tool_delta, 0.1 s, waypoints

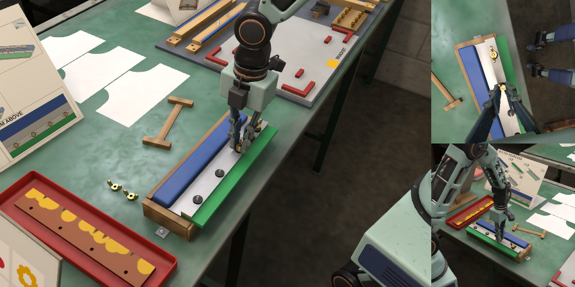R 87 607 624, 0 100 0, 85 0 -53, 14. Base. Camera 1520, 4 70 71, 100 -5 0

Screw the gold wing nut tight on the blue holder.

R499500501500501558486 B500500500
